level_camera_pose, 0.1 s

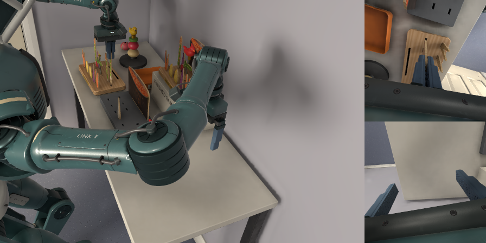R 103 543 655, 0 100 0, -56 0 83, 110. L -226 616 1175, -1 100 0, -87 -1 -50, 3. Base. Camera 783, 6 62 78, 100 -10 0
R526636414500600500444500583110 L444654544499600500413499450003 B500500500

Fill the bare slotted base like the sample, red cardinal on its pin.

L443655544499600500413499450000
